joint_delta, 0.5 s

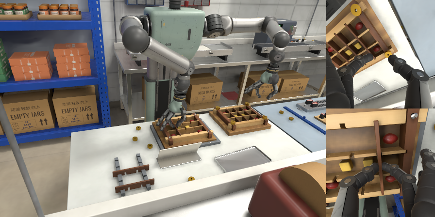R joints 96 13 -122 119 -66 -11 -78, 381 -80 65, 5 -10 -99, 0 -100 10, 0, tips 0 -11 144, 23 80 145, 0 7 146, -23 85 142. L joints 131 85 -136 120 -84 0 -5, 377 455 171, 0 0 -100, 62 78 0, 28, tips 0 24 145, 23 -101 131, 0 -22 147, -23 -103 129. Torso joints 782. Base. Camera 1252 -459 713, -81 29 -50, 31 95 4

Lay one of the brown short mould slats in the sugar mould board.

R497498498497501497499499t500499500i500500500m500501500r500500500 L500500500500500500500499t500500500i500497497m500501500r500499500 B500500500
